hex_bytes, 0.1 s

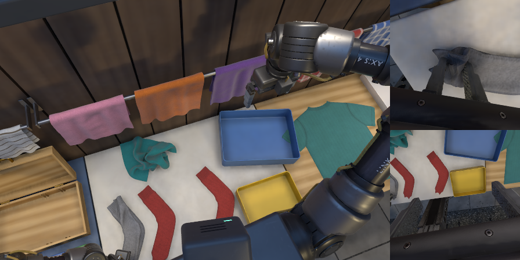R 199 677 413, 0 100 0, 92 0 39, 110. L -267 1268 -8, 1 100 6, 17 -6 98, 27. Camera 1284, 0 91 42, 100 0 0

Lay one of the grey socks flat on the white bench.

8008008008008008000007FD80A8017F5804800D64
